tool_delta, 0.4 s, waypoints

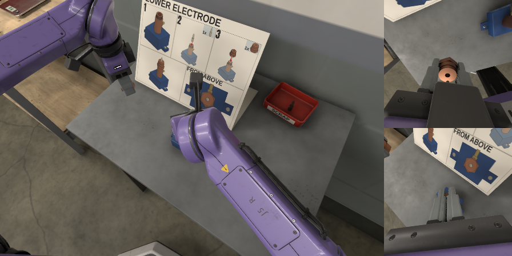R -37 465 312, -17 72 67, 97 0 25, 6. L -210 457 417, 0 100 0, 43 0 -90, 34. Base. Camera 636, -6 86 51, 100 7 0

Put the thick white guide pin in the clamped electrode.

R493485528502501498494 L500501499500500500466 B500500500
